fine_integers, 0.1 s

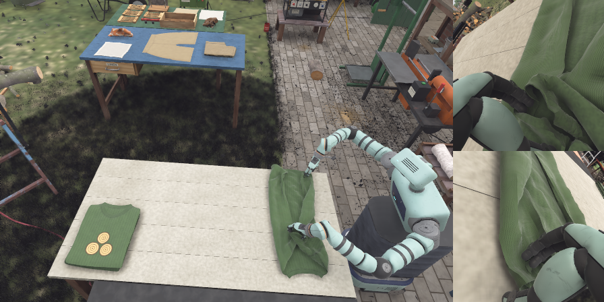R 592 -226 22, 0 -1 -100, 70 71 -1, 42, tips 12 12 105, 18 67 106, 3 67 106. L 729 204 42, 0 0 -100, -82 57 0, 52, tips 12 -7 105, 17 -72 105, 4 -72 106. Base. Camera 1108 909 1372, 1 -69 -73, -100 -6 4
59152,-22579,2162,11928,29049,-193,4213,1227,1213,10461,1759,6683,10563,333,6690,10554,72887,20371,4248,-14594,27814,30,5187,1218,-736,10451,1745,-7160,10548,379,-7208,10551,0,0,0

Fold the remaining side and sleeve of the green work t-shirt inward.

59159,-22567,2163,11929,29050,-191,4411,1241,1171,10458,1755,6694,10559,337,6769,10552,72888,20349,4220,-14597,27812,30,5500,1233,-550,10447,1741,-7298,10541,369,-7342,10576,-9,3,0
